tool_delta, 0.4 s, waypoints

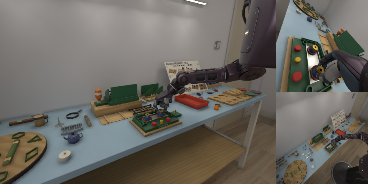R 118 300 643, 0 100 -1, -97 0 24, 16, tips 11 24 104, 20 52 105, 5 54 105, -8 34 50, -18 33 45. Base. Camera 355, 0 29 96, 100 1 0

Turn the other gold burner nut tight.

R500500500499499591485t502505499i499498500m500497499r500500500l500500499 B500500500
